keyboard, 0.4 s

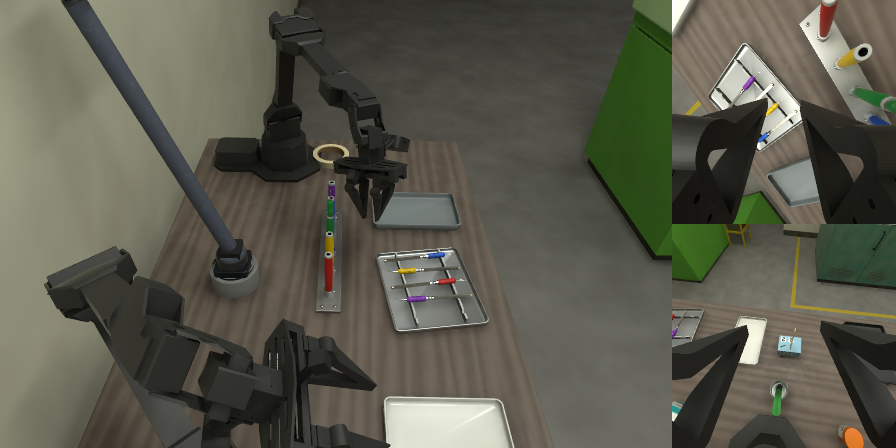R 34 458 254, 85 53 5, 12 -9 -99, 66. L 72 608 760, 9 95 -31, -74 28 61, 30. Camera 780, 0 64 77, 100 0 0

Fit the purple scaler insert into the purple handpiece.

L> d53 f38 s37 i5 e21 l13
